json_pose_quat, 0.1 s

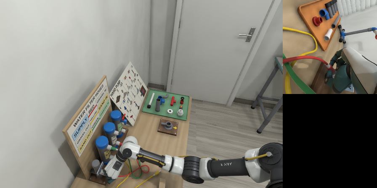R 646 -219 52, 52 -6 -85, 12 99 0, 2, tips 17 35 105, 19 58 108, 7 45 62, -10 43 56, -22 42 51. Base. Camera 402 152 1001, 13 -73 -67, -98 -17 -1
{"arm": {"position": [0.646, -0.219, 0.052], "rotation": [0.270, 0.059, 0.961, -0.016], "gripper": 0.002, "thumb": [0.017, 0.035, 0.105], "index": [0.019, 0.058, 0.108], "middle": [0.007, 0.045, 0.062], "ring": [-0.010, 0.043, 0.056], "little": [-0.022, 0.042, 0.051]}, "base": [0.000, 0.000, 0.000]}

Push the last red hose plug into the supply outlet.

{"arm": {"position": [0.654, -0.221, 0.054], "rotation": [0.272, 0.060, 0.960, -0.016], "gripper": 0.000, "thumb": [0.020, 0.054, 0.095], "index": [0.022, 0.040, 0.096], "ring": [-0.011, 0.043, 0.055]}}
